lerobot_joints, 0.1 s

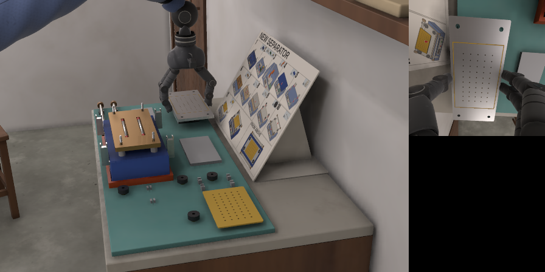R joints 116 -13 -117 69 -68 35 -10, 798 292 54, 0 0 -100, -100 -5 0, 100, tips 0 -63 177, 15 59 178, -15 59 178. Torso joints 524. Base. Camera 577 -1286 650, 15 90 -41, 98 -18 -2
{"j1.pos": 116.0, "j2.pos": -13.1, "j3.pos": -117.5, "j4.pos": 68.7, "j5.pos": -67.5, "j6.pos": 35.2, "j7.pos": -10.1, "grip.pos": 66, "thumb_x.pos": 0.0, "thumb_y.pos": -63.1, "thumb_z.pos": 176.7, "index_x.pos": 15.2, "index_y.pos": 59.4, "index_z.pos": 178.1, "middle_x.pos": -15.2, "middle_y.pos": 59.4, "middle_z.pos": 177.9, "t1.pos": 524.1, "forward.pos": 0.0, "left.pos": 0.0, "turn_left.pos": 0.0}

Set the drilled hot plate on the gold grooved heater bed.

{"j1.pos": 119.0, "j2.pos": -9.6, "j3.pos": -115.4, "j4.pos": 74.2, "j5.pos": -68.5, "j6.pos": 35.2, "j7.pos": -8.6, "grip.pos": 56, "thumb_x.pos": 0.0, "thumb_y.pos": -40.0, "thumb_z.pos": 175.7, "index_x.pos": 15.2, "index_y.pos": 39.1, "index_z.pos": 177.5, "middle_x.pos": -15.2, "middle_y.pos": 41.1, "middle_z.pos": 177.5, "t1.pos": 525.8, "forward.pos": -0.1, "left.pos": 0.0, "turn_left.pos": 0.0}
